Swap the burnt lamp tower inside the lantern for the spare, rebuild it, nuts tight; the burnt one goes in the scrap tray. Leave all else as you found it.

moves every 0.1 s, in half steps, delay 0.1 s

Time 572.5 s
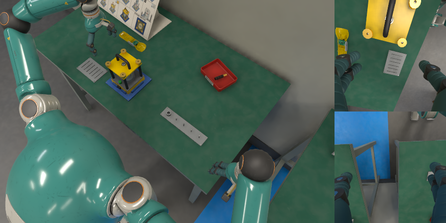C563 R546689283500600500424500565126t500425646i512574647m488574647e525659217 L425682424500600502450502413099t500559645i512442647m488442647e356652417

L404500522
L427500516
L454502509
L479500505
hold
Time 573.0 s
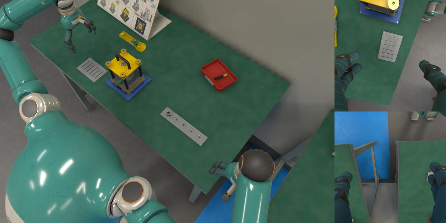C563 R546689283500600500424500565126t500425646i512574647m488574647e525659217 L408682427499600502450501413099t500559645i512442647m488442647e342657412

hold
hold
hold
hold
hold
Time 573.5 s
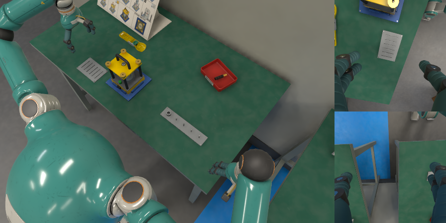C563 R546689283500600500424500565126t500425646i512574647m488574647e525659217 L408682427499600502450501413099t500559645i512442647m488442647e343657412

hold
hold
hold
hold
hold
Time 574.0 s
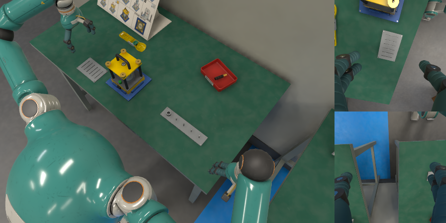C563 R546689283500600500424500565126t500425646i512574647m488574647e525659217 L408682427499600502450501413099t500559645i512442647m488442647e343657412

done
